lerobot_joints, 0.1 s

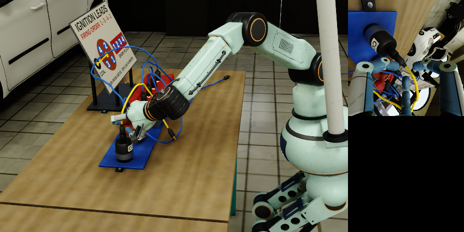R joints -50 46 69 -74 72 108, 564 366 140, 73 -46 -50, 49 -15 86, 32, tips 0 -24 133, 21 12 132, -21 12 132. Torso joints 210. Base. Camera 155 1640 770, 17 -89 -42, -98 -17 -3
{"j1.pos": -50.2, "j2.pos": 45.8, "j3.pos": 68.6, "j4.pos": -73.9, "j5.pos": 72.3, "j6.pos": 108.2, "grip.pos": 22, "thumb_x.pos": 0.0, "thumb_y.pos": -24.2, "thumb_z.pos": 132.6, "index_x.pos": 20.7, "index_y.pos": 11.9, "index_z.pos": 132.3, "middle_x.pos": -20.6, "middle_y.pos": 11.8, "middle_z.pos": 132.4, "t1.pos": 210.5, "forward.pos": 0.0, "left.pos": 0.0, "turn_left.pos": 0.0}

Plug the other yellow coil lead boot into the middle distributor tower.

{"j1.pos": -52.5, "j2.pos": 42.2, "j3.pos": 70.5, "j4.pos": -71.1, "j5.pos": 74.1, "j6.pos": 106.7, "grip.pos": 22, "thumb_x.pos": 0.0, "thumb_y.pos": -24.5, "thumb_z.pos": 132.8, "index_x.pos": 20.9, "index_y.pos": 12.3, "index_z.pos": 132.6, "middle_x.pos": -20.5, "middle_y.pos": 11.6, "middle_z.pos": 132.5, "t1.pos": 210.5, "forward.pos": 0.0, "left.pos": 0.0, "turn_left.pos": 0.0}
